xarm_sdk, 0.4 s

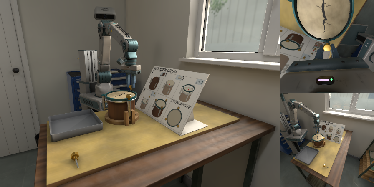R 507 -133 1043, 0 0 -100, -99 -17 0, 24. Base. Camera 1157 -791 1252, -63 72 -27, 75 66 0
arm.set_servo_cartesian([506.9, -132.9, 1043.0, 179.9, -0.1, -80.2])
arm.set_gripper_position(187)
base.move(0.0, 0.0, 0.0)

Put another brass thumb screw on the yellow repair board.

arm.set_servo_cartesian([507.0, -132.7, 1056.7, 179.9, -0.2, -80.4])
arm.set_gripper_position(103)
